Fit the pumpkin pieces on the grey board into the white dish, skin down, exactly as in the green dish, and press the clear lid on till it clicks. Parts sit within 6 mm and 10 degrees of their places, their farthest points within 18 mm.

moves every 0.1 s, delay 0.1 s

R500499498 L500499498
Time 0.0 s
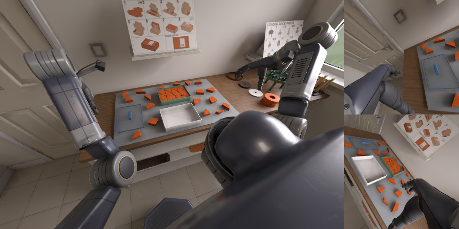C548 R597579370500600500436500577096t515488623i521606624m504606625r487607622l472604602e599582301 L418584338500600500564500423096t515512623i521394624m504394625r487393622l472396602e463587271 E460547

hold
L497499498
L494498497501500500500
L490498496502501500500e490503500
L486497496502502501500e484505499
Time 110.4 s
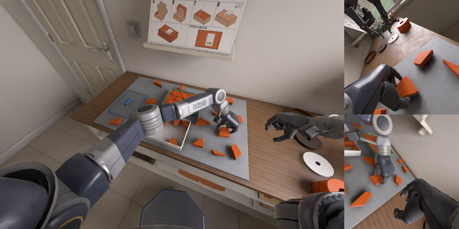C551 R605603305500600500492500600021t515521624i515572626m506544574r490540566l478539559e624571205 L576636329500600500405500531032t515486624i515422626m506457574r490460566l479461559e482583308 E505550

Lt500496500i500505500
Lt500499500i500502500
Lt501495499i501505499m500500499r500500499
Lt501490499i501510498m500500497r500500497l500500498
L498498499t501488499i501511498l501500497
L498494499m500500497r500500497
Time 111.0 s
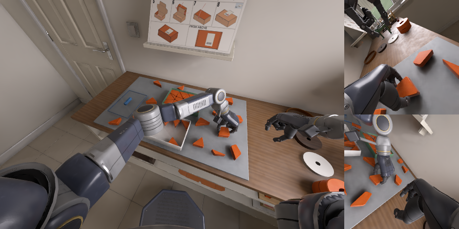C551 R605603305500600500492500600021t515521624i515572626m506544574r490540566l478539559e624571205 L576636329500600500405500531028t515484624i515426625m506457572r490460564l479461558e482583308 E505550

L499488499t500488498i501512498m500500497r500500497l501499497
L499478499m500500497r500500497
L499470499m500500497r500500497l500500498e499484505
L499472499t501488498m500500497r500500497l500500498
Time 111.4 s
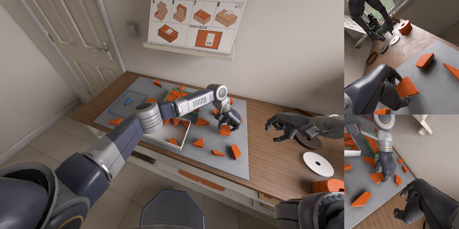C551 R605603305500600500492500600021t515521624i515572626m506544574r490540566l478539559e624571205 L576629329500600500405500531027t515483624i515426625m506456568r490460561l479460555e481581309 E505550

L499478499
L499488499m500500497r500499498l500499498
hold
hold
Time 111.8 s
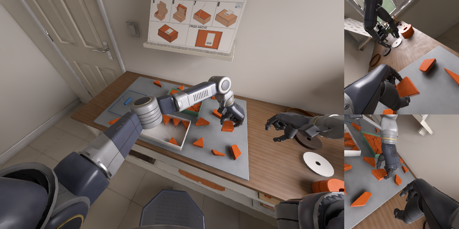C551 R605603305500600500492500600021t515521624i515572626m506544574r490540566l478539559e624571205 L576622329500600500405500531027t515483624i515426625m506456564r491460558l479460552e481576311 E505550

Lm500499498r499499499l500499499
hold
L495498499501498500500
L488497500501496500500r500499499l500499499
L476497503500492500500
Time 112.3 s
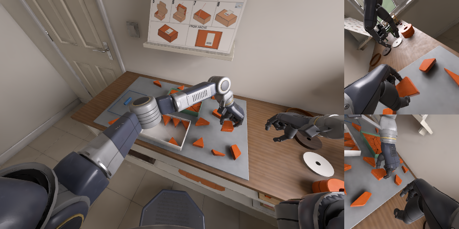C551 R605603305500600500492500600021t515521624i515572626m506544574r490540566l478539559e624571205 L574621329500600501404499528028t515483624i515426625m506455563r490459557l478459551e478577312 E505550

L464498506499487500500
L456498509500484499500r500498499e449506510
L452499508500483500500e447503507
L451499508500482500500e448504502
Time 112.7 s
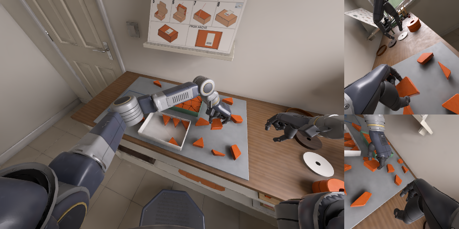C551 R605603305500600500492500600021t515521624i515572626m506544574r490540566l478539559e624571205 L556621333500600500400500506028t515483624i515426625m506455563r490457556l478458551e457579316 E505550

L451499508500482500500e450505498
L451499508499482500500e453503495
L451499508499482500500
L451499509500482500500
